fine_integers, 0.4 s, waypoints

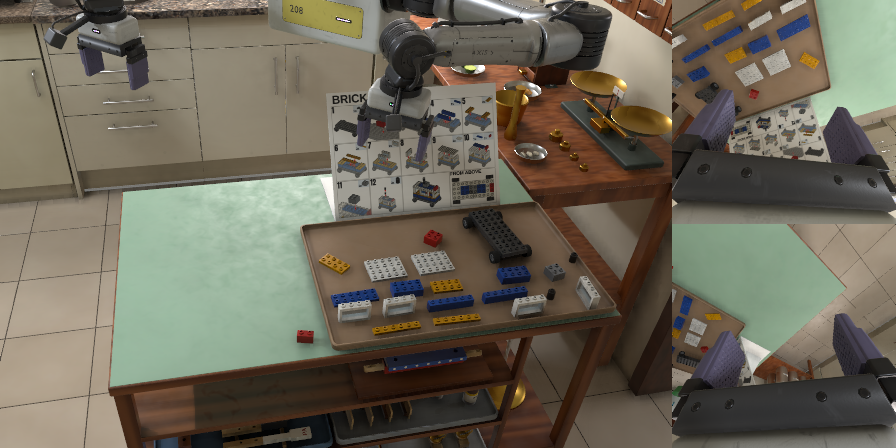R 593 -139 437, 0 0 -100, 0 -100 0, 94. L 457 347 376, 1 -4 -100, 14 -99 5, 94. Base. Camera 1385 711 958, -71 -36 -61, -47 88 4
59311,-13947,43712,31410,-5,6,9400,45718,34739,37587,30895,2112,55,9400,0,0,0

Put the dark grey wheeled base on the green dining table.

59309,-13952,43715,31410,-6,5,9400,42055,38963,24016,29833,6683,190,9400,-14,-25,3
